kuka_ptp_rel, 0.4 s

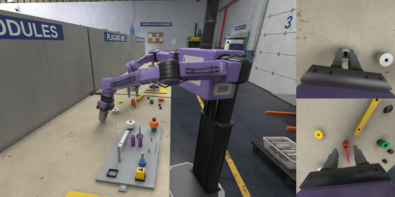R joints 97 76 72 124 -66 -96 -12, 409 -297 935, 0 0 -100, -100 1 0, 48. L joints 91 -7 61 45 91 63 -4, 634 -76 891, 23 -18 -95, -61 -79 0, 21. Torso joints 785. Base. Camera 624 744 1307, -29 -89 -35, -95 30 2

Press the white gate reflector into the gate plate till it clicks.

L: PTP_REL {A1 0.99, A2 0.26, A3 0.24, A4 0.67, A5 0.10, A6 0.69, A7 -0.03}
L: GRIP(0.0)
